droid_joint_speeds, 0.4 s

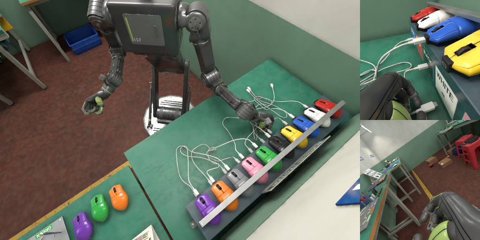R joints -24 12 -14 128 -55 -55 140, 408 -259 105, 92 16 -35, 17 -99 -1, 10, tips 17 29 107, 18 65 108, 6 43 74, -10 40 66, -22 39 59. L joints 6 15 36 92 -35 -86 108, 318 632 13, 33 38 -87, 74 -68 -2, 1, tips 18 -34 107, 18 -56 108, 6 -43 65, -10 -41 57, -21 -40 52. Torso joints 456. Base. Camera 771 296 855, -47 -13 -87, -17 98 -5

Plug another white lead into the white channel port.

[0.00, 0.00, 0.00, 0.00, 0.00, 0.00, 0.00, 0.89, 0.000, 0.000, 0.000, 0.000, 0.000, 0.000, 0.000, 0.000, 0.000, 0.000, 0.000, 0.000, 0.000, 0.000, 0.000, -0.19, -0.05, 0.03, 0.35, 0.10, -0.04, -0.08, 1.00, 0.000, 0.000, 0.000, 0.000, 0.000, 0.000, 0.000, -0.003, -0.004, 0.000, 0.000, 0.000, -0.001, -0.003, -0.002, 0.001, 0.000, 0.000, 0.000]
